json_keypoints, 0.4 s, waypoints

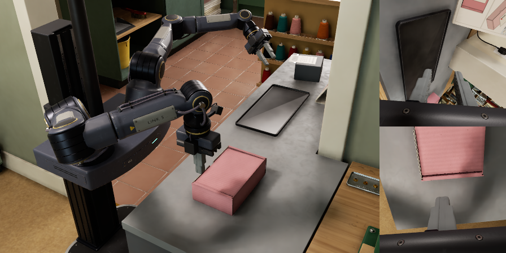R 507 -152 151, 2 1 -100, 100 -2 2, 0. L 370 623 134, 75 -42 -51, 60 13 79, 34. Base. Camera 1006 -927 888, -47 69 -55, 84 54 -4
{"right": {"points": [504.8, -153.8, 270.9, 496.7, -152.3, 150.7, 516.7, -152.6, 151.0]}, "left": {"points": [279.3, 673.8, 195.1, 385.9, 626.8, 155.6, 353.4, 620.0, 113.0]}, "base": [0.0, 0.0, 0.000]}

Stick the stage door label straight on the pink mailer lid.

{"right": {"points": [504.3, -148.9, 272.9, 496.1, -147.8, 152.7, 516.4, -148.1, 153.0]}, "left": {"points": [279.9, 676.8, 192.9, 386.5, 629.6, 153.6, 354.0, 622.7, 111.0]}, "base": [-12.8, 96.3, 0.003]}
